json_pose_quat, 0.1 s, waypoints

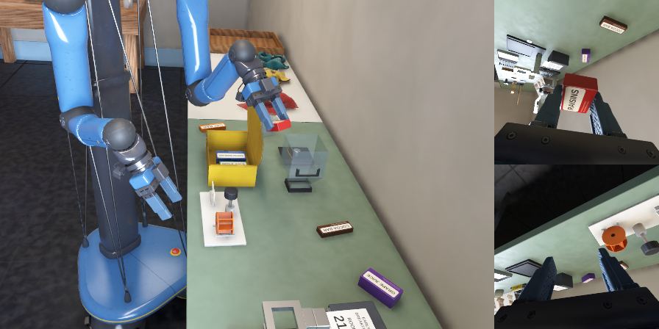R 469 -215 155, 49 27 -83, -48 88 0, 66. L 559 89 330, 77 -16 -62, 27 96 9, 43. Base. Camera 1122 -776 837, -51 68 -54, 76 64 9
{"right": {"position": [0.469, -0.215, 0.155], "rotation": [0.284, -0.237, 0.926, 0.073], "gripper": 0.066}, "left": {"position": [0.559, 0.089, 0.330], "rotation": [0.434, 0.144, 0.889, -0.018], "gripper": 0.043}, "base": [0.000, 0.000, 0.000]}

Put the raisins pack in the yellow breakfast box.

{"right": {"rotation": [0.284, -0.237, 0.926, 0.074]}, "left": {"position": [0.515, -0.034, 0.231], "rotation": [0.422, 0.131, 0.897, -0.019], "gripper": 0.041}}
